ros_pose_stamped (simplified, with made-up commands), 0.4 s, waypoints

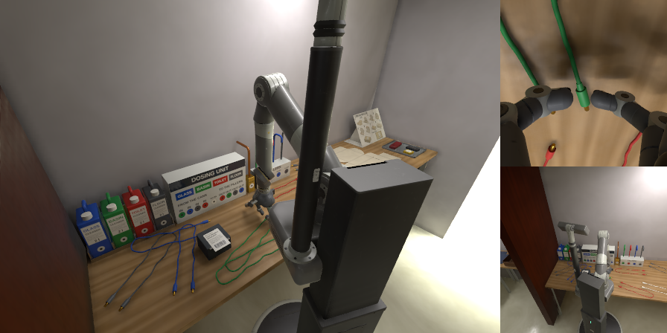R 433 93 33, 7 -5 -100, 93 38 4, 19, tips 0 -24 158, 30 121 161, 0 18 160, -30 124 157. Base. Camera -442 389 841, 85 -21 -48, -25 -97 -1
pose: {position: {x: 0.4326, y: 0.0932, z: 0.0328}, orientation: {x: 0.559, y: 0.828, z: -0.003, w: 0.042}}
gripper: {position: 0.0193}
thumb: {thumb_x: 0.0000, thumb_y: -0.0243, thumb_z: 0.1582}
index: {index_x: 0.0303, index_y: 0.1206, index_z: 0.1607}
middle: {middle_x: 0.0000, middle_y: 0.0184, middle_z: 0.1599}
ring: {ring_x: -0.0303, ring_y: 0.1245, ring_z: 0.1572}
base: {forward: 0.0000, left: 0.0000, turn_left: 0.000}

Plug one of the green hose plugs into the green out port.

pose: {position: {x: 0.4327, y: 0.0935, z: 0.0088}, orientation: {x: 0.585, y: 0.810, z: 0.005, w: 0.046}}
gripper: {position: 0.0064}
thumb: {thumb_x: 0.0000, thumb_y: -0.0181, thumb_z: 0.1576}
index: {index_x: 0.0303, index_y: 0.1252, index_z: 0.1564}
middle: {middle_x: 0.0000, middle_y: 0.0105, middle_z: 0.1599}
ring: {ring_x: -0.0303, ring_y: 0.1247, ring_z: 0.1572}
